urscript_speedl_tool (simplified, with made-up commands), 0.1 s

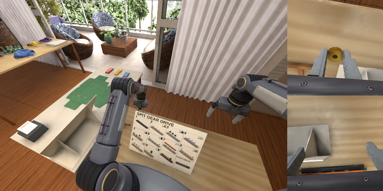R 400 476 312, 0 100 0, 94 0 -35, 110. L -29 743 549, -6 98 -20, 96 0 -29, 27. Base. Camera 1597, 0 71 71, 100 0 0

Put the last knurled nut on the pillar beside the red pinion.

right: speedl(in_tool([0.000, 0.000, 0.000, 0.00, 0.00, 0.00]), a=5)
right: rq_move(0)
left: speedl(in_tool([-0.095, 0.038, -0.210, 0.00, 0.02, -0.01]), a=5)
left: rq_move(255)
set_base([0.000, 0.000, 0.00])
